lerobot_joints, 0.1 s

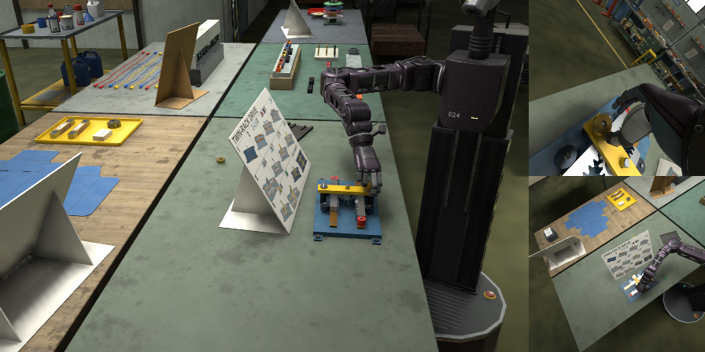R joints 90 49 -92 93 89 -51 1, 565 -139 85, 0 0 -100, 72 69 0, 39, tips 8 14 104, 19 66 105, 5 65 105, -8 33 56, -18 32 50. Torso joints 643. Base. Camera 1707 245 739, -75 -47 -46, -53 85 -2
{"j1.pos": 90.0, "j2.pos": 48.6, "j3.pos": -91.9, "j4.pos": 93.0, "j5.pos": 89.2, "j6.pos": -51.1, "j7.pos": 0.9, "grip.pos": 48, "thumb_x.pos": 8.4, "thumb_y.pos": 14.3, "thumb_z.pos": 104.0, "index_x.pos": 19.4, "index_y.pos": 66.2, "index_z.pos": 105.5, "middle_x.pos": 5.0, "middle_y.pos": 65.4, "middle_z.pos": 105.1, "ring_x.pos": -8.2, "ring_y.pos": 33.3, "ring_z.pos": 55.5, "little_x.pos": -17.6, "little_y.pos": 32.2, "little_z.pos": 49.6, "t1.pos": 642.8, "forward.pos": 0.0, "left.pos": 0.0, "turn_left.pos": 0.0}

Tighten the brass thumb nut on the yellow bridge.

{"j1.pos": 90.1, "j2.pos": 50.6, "j3.pos": -92.1, "j4.pos": 97.7, "j5.pos": 87.1, "j6.pos": -51.1, "j7.pos": 4.3, "grip.pos": 53, "thumb_x.pos": 10.4, "thumb_y.pos": 10.6, "thumb_z.pos": 104.5, "index_x.pos": 19.3, "index_y.pos": 66.2, "index_z.pos": 105.4, "middle_x.pos": 5.0, "middle_y.pos": 65.4, "middle_z.pos": 105.1, "ring_x.pos": -8.2, "ring_y.pos": 33.5, "ring_z.pos": 54.9, "little_x.pos": -17.4, "little_y.pos": 32.2, "little_z.pos": 49.6, "t1.pos": 643.0, "forward.pos": -0.2, "left.pos": 0.0, "turn_left.pos": 0.0}
